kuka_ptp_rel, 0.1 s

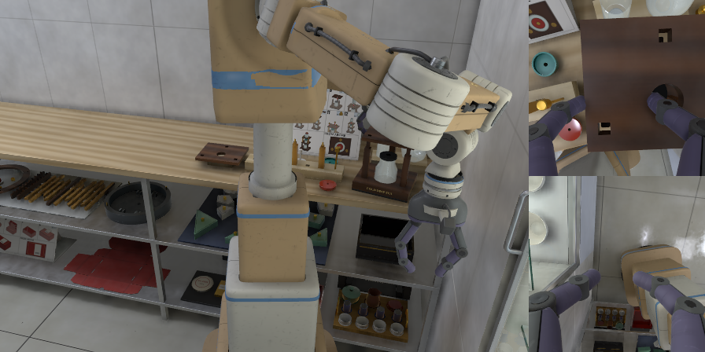R joints 70 67 -90 118 -84 -18 -27, 262 -421 294, -4 -11 -99, -98 21 2, 33, tips 0 -25 146, 0 25 146. L joints 3 20 -24 99 31 -92 146, 357 368 198, 16 29 -94, 89 -45 1, 60, tips 0 39 146, 0 -38 146. Torso joints 762. Base. Camera -27 -1052 838, 1 87 -49, 100 -1 0

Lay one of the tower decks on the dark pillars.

R: GRIP(32.9)
L: PTP_REL {A1 -0.09, A2 -0.29, A3 0.21, A4 -0.50, A5 -0.04, A6 0.54, A7 -0.18}
L: GRIP(45.4)
